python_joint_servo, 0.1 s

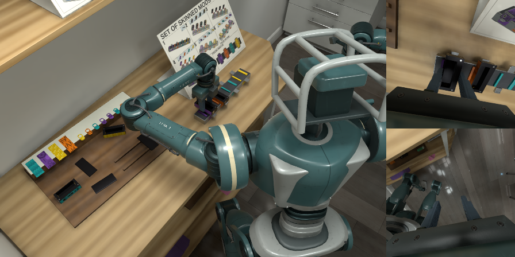R joints 148 67 -123 132 -62 93 30, 302 -262 1004, 0 0 -100, 49 -87 0, 50. L joints 84 47 -84 110 -92 93 103, 429 185 865, -2 -1 -100, 65 -76 -1, 37. Torso joints 305. Base. Camera -421 374 1876, 59 -9 -80, -20 -98 -3
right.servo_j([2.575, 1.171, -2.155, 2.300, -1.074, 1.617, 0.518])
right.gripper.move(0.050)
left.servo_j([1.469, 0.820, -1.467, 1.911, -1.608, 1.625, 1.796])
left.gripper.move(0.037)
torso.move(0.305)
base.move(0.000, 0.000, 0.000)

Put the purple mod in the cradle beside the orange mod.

left.servo_j([1.447, 0.825, -1.472, 1.905, -1.617, 1.601, 1.787])
left.gripper.move(0.000)
